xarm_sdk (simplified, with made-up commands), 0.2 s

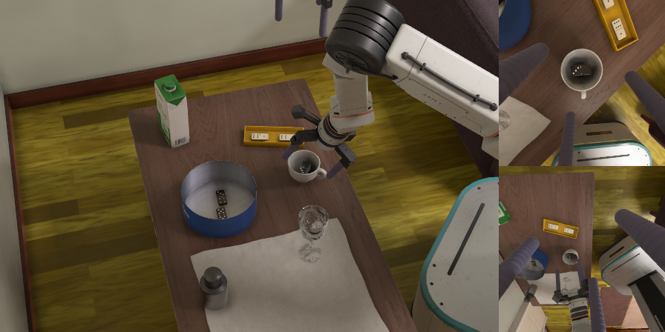R 701 -73 320, 0 0 -100, 0 -100 0, 116. L 570 130 106, 39 -11 -91, 20 -96 20, 116. Camera 63 1323 1581, 32 -56 -76, -87 -49 0
right.set_servo_cartesian([700.7, -73.3, 319.9, 179.9, 0.1, 0.1])
right.set_gripper_position(850)
left.set_servo_cartesian([570.1, 130.2, 105.6, 167.5, -20.5, 16.2])
left.set_gripper_position(850)

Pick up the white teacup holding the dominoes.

right.set_servo_cartesian([700.6, -73.3, 319.9, 180.0, 0.0, 0.1])
left.set_servo_cartesian([575.2, 128.8, 92.7, 167.5, -20.4, 16.2])
